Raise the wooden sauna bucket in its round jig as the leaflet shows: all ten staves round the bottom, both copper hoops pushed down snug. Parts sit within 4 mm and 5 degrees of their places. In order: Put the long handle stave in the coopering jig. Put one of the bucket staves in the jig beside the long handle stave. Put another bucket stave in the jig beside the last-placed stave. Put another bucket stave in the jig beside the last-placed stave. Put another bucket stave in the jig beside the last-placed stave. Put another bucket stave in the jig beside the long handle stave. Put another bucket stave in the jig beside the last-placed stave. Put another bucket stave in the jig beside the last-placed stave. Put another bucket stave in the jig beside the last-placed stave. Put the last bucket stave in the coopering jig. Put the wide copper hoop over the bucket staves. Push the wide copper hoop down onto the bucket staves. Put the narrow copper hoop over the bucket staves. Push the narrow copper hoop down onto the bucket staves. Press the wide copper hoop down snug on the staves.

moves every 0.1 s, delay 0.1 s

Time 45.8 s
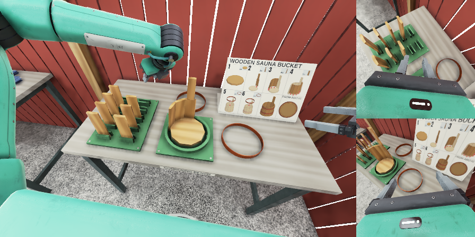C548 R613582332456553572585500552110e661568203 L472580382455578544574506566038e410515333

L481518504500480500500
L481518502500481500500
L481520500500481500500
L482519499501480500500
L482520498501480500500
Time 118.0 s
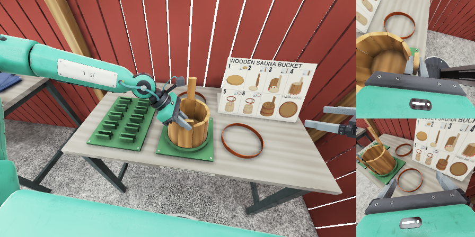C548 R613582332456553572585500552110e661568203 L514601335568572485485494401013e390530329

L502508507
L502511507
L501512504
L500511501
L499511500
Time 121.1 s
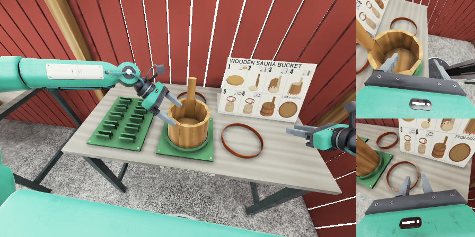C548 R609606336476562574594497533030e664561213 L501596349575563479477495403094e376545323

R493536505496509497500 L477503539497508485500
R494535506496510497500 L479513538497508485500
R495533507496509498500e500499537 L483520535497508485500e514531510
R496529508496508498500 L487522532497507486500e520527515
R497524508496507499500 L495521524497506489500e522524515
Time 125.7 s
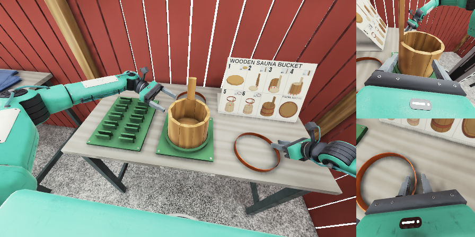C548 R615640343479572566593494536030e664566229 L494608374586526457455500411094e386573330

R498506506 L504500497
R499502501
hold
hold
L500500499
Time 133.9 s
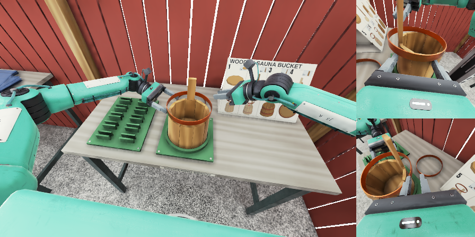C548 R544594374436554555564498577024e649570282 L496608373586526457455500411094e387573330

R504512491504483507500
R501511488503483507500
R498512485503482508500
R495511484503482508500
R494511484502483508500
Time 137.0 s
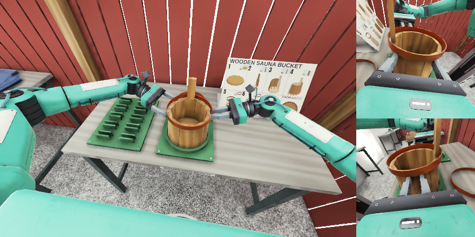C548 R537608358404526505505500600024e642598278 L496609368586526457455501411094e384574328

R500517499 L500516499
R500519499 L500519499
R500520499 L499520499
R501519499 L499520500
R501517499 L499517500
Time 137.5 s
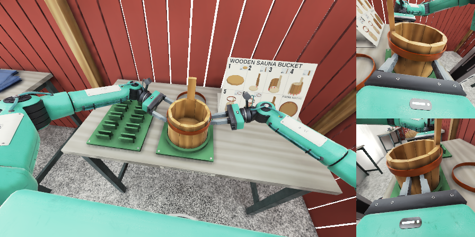C548 R537617358404526505505500600024e641601277 L496618368586526457455500411094e385578328

R501514499 L499514499
R501511498 L499510499e504503502
R502509498 L498509500e503500502
R506507499 L494507502e502502501
R511504499 L489505504e500502500
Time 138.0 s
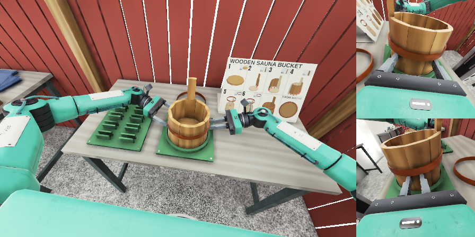C548 R538624357404526505505500600024e640604276 L496625368586526457455501411094e387581328

R517500498 L484500507
R518498497 L483497508
R513498499 L489498505
hold
L500500499
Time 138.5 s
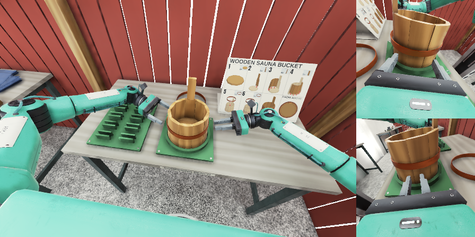C548 R545625357404526505505500600024e642603273 L489626372587526457455501411094e385581328

R500500499
hold
R500499499500500499520 L499499499500500501460
R502494500500501493500 L496495499503498507460
R505489500499501486500 L492491499506495513464
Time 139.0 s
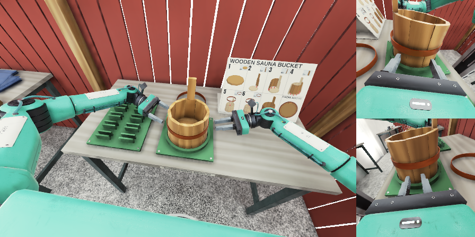C548 R545624357404527505505500600040e642603273 L489626372586527457455500411069e385580327

R506485500499502482500 L490487499508494516500
R505485500499502481500 L490487498508494517500
R504486500499502481500 L491487497507494517500
R503485499499502481500 L492487495506494517500
R500485497498502481500e502482508 L494487494506494518500e494463497
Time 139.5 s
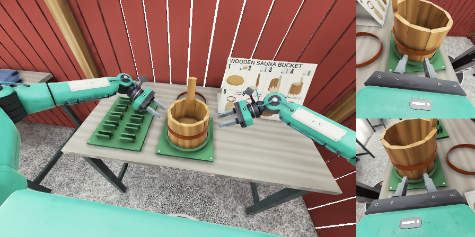C548 R547617358418556507509500600044e647588277 L484620371578556471465500406044e377566324

R498485497498502481500e498468518 L496486493506494518500e498462499
R495487497498502481500 L498488491506494517500e501464499
R494487497498502481500 L500489490505494518500
R490492494498501482500 L503492488505494518500
R489495494498501482500 L506496488504494518500
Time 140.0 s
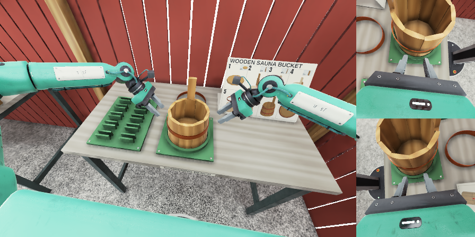C548 R545610356444582507513500599044e644571289 L483613366556582487477500403044e378543324

R489504495498502482500 L507504490503494518500
R491510497498502484500 L506510493503494517500
R495510499498501490500 L504510496502496510500
R498505499 L502506498
R499502499
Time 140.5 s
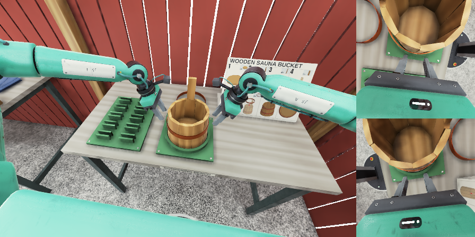C548 R541613355463593505515500599044e637565298 L486616364537593494485500401044e386534328

hold
R500500499 L501500499
hold
R499500499 L501500499
R493503501 L507501498
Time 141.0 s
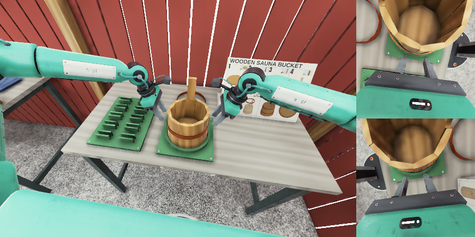C548 R541613355463593505515500599044e637566298 L486616363537593494484500401044e387534328

R488507502 L513502498
R489509502 L512504498
R493509501 L506506499
R497509499 L501509499e505500503
R500512498 L500511499e504501503
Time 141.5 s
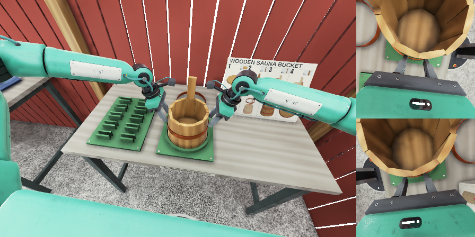C548 R537617356463593505515500599044e634568301 L490619363537593494484500401044e390534331

R500514499 L500513499
R501517499 L499515499
R501522499 L499519500
R501523499 L500520500
R500520499 L500518500
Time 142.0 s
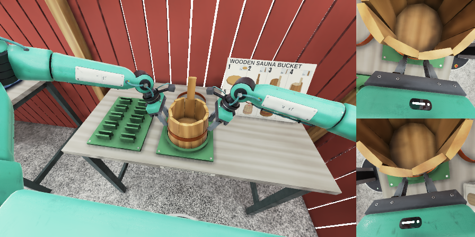C548 R537623356463593505515501599044e634571300 L490625363538592494484500401044e391537332

R500517499 L500516499
R500515499 L500514499
R500514500e499501501 L501512500
R500511500e499500501 L501509500
hold
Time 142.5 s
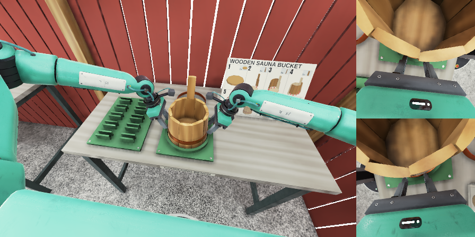C548 R538628356462592506515500599044e635573300 L490630363538592493484499401045e392540333

hold
hold
hold
R503494498 L496494499
R508489498 L492488500
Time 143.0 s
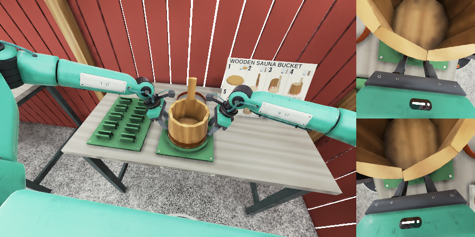C548 R538630355463593505515500599044e635573299 L489631363537593494484500401044e391540332

R508490498 L492490500
R505496498 L495495500
hold
L499500500
hold
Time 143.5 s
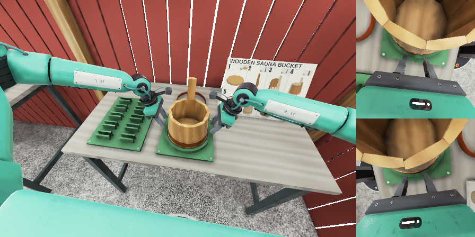C548 R541627355463593505515500599044e636572297 L487628363537593494484500401044e389539331

hold
R500506499501500502500 L500506499500500498500
R500511499501500505500 L500511499499500495500
R500514498501500507500 L500514498499500494500
R500513499501500507500 L501513498499500493500
R500513498501500506500 L502513498499500494500
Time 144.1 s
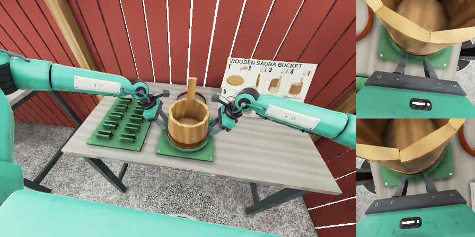C548 R541632355456590507515500599044e638575295 L487633363543590493484500401044e387543330

R500512499501501505500 L501512499500500494500
R499510499501500504500 L501510498
R498507499 L502508498
R497505499 L504505499
R496503500 L504503499499500500500
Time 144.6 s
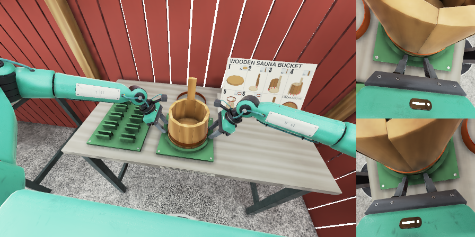C548 R540637355450587508515500599044e639580292 L488638363549587493484500401044e385550330

R496501500 L504501499
R496500500 L503500498e503498502
R496499499 L503499498e504496502
R496498499 L503498498
R496497499500500500500 L503497499
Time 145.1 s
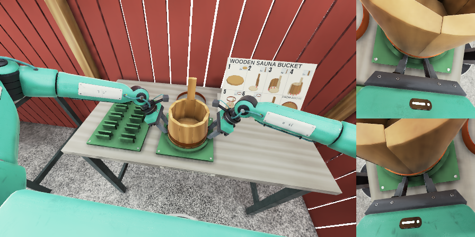C548 R539637355451587508515500599044e638580293 L489638363549587492484499401044e387549331

R497496500 L503496499
hold
hold
hold
R498498499 L503497499
R498496499 L503496499
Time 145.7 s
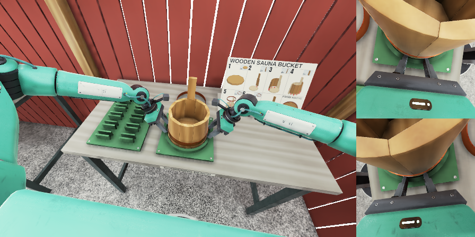C548 R539636355451587507515500599044e638579293 L489637363549587492484499401044e387548331

R498495499 L503495498
R498495499 L502495498
R497495499 L502495499
R498495500 L502495499
R498495500 L502495499
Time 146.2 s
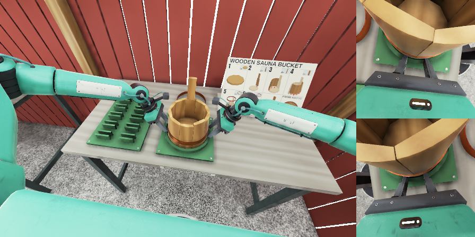C548 R539634355451587507515500599044e638579293 L489635363549587492484499401044e387547331

R498495499 L503496499
L502497499
hold
hold
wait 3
R498500500 L503499498500500495500
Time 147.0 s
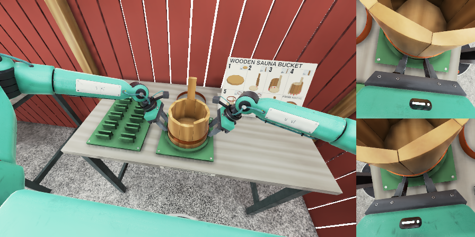C548 R539632355451587508515500599044e639578293 L489634363549587492484499401044e386547330

R498502500 L503500498499500491500
R497503499 L503500498499499490500
R498503499 L503500499499499490500
R500503499 L503500499499500490500
R500504499 L502500499498500490500
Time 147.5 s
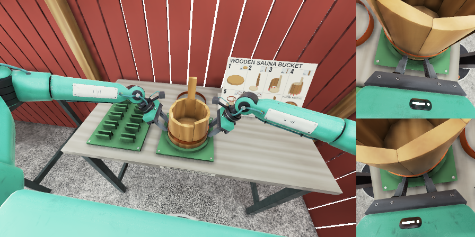C548 R539633355451587508515500599044e638579294 L490634362559580491484500401044e382553328

R501504499 L502500499498500490500
R501503499 L502499499499500490500
R502502499 L502500498499500490500
R503501499 L502500499499500490500
R504500499 L503500499499500490500
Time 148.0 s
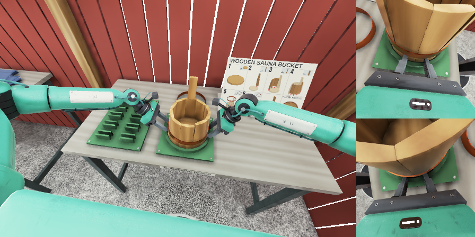C548 R539635355451587508515500599044e639579293 L490634362572568488484500401044e377563324

R504500499 L503500499499500490500
R504500498 L503500498498500490500
R504500498 L503500498498500490500
R504500498 L503500498499500490500
R503500499 L502500499499500491500
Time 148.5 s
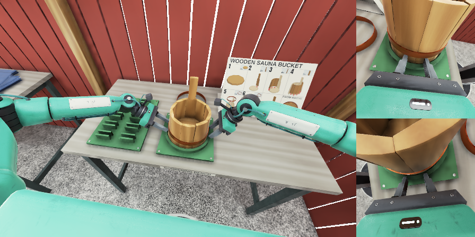C548 R541635355451587508515500599044e640579292 L491634362583554486484500401044e373573319

R502500499
L502500499500500498500
hold
hold
R508487491500502499460
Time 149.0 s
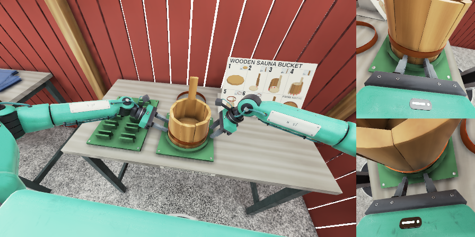C548 R542635355451587508515500599044e640579291 L491634363587547486484500401044e373578317

R516474482500505497460e517479485
R520462476500507496466
R516457476499507496500
R504453481499507496500
R490451487498507496500
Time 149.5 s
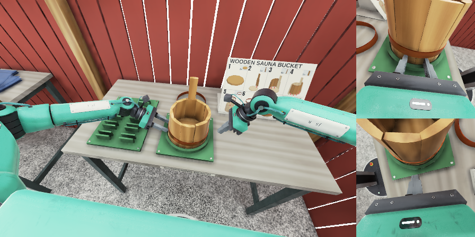C548 R548621347456589511524499597000e647570285 L491635363587547486484500401044e373578318

R476452493498507496500
R468455498498507496500
R463460499499507496500e472473535 Le501500501
R461466499499507496500e468474535
R459480498499507497500e466479533
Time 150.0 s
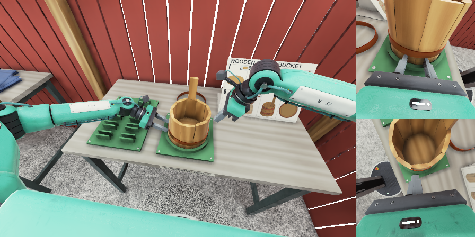C548 R536598343464592514536500593000e640558296 L491635363587547486484500401044e373578318

R461495497499506497500
R473508497499504498500
R486514498500503499500
R496514498
R499510499
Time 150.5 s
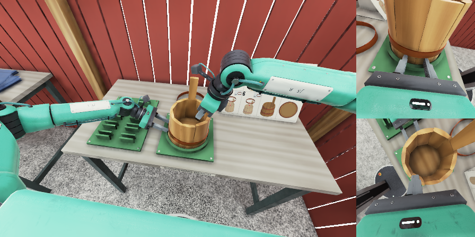C548 R520596342470594516545500589000e626553308 L491635362587547486484500401044e373578317

R501507499
R501508499
R501507499
R501506499
R501505499
